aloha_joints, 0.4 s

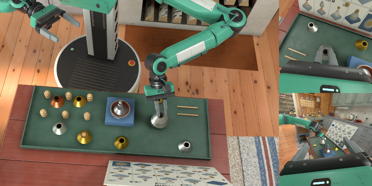R joints 77 45 -75 144 25 -32 -132, 408 39 317, 35 93 -7, 91 -32 25, 110. L joints 59 79 -65 126 -135 81 71, 537 450 105, 52 31 -80, 39 -92 -10, 17. Torso joints 565. Base. Camera 1094 404 1233, -48 -5 -88, -22 97 7
[1.027, 1.375, -1.132, 2.205, -2.348, 1.420, 1.232, 0.15, 1.351, 0.786, -1.312, 2.511, 0.444, -0.552, -2.312, 1.00, 0.565, 0.000, 0.000, 0.000]

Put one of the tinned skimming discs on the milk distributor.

[1.015, 1.411, -1.111, 2.191, -2.267, 1.319, 1.248, 0.62, 1.351, 0.786, -1.313, 2.511, 0.445, -0.552, -2.312, 1.00, 0.565, 0.000, 0.000, 0.000]
